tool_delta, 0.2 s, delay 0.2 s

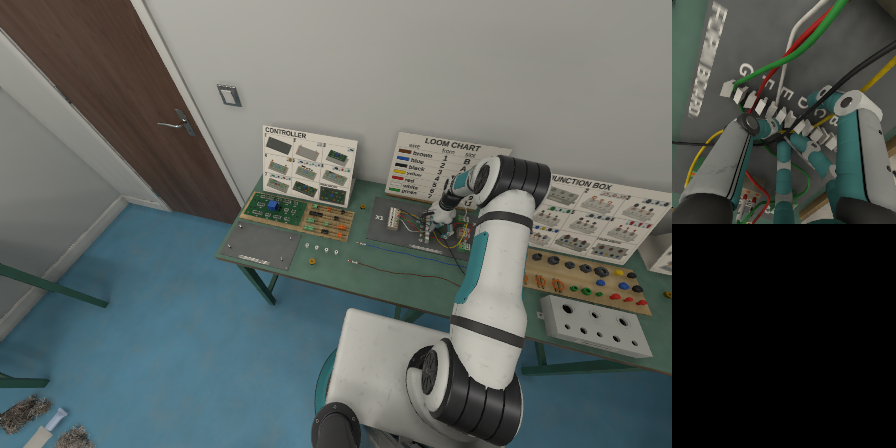R 422 887 571, 0 100 -1, 62 0 78, 18, tips 0 -17 147, 53 -17 146, 10 13 146, -11 15 147, -53 -17 146. Base. Camera 1760, 0 83 55, 100 0 0

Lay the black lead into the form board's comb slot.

R500499498500500514503t500497502i500500500m500500500r500500500l500500500 B500500500
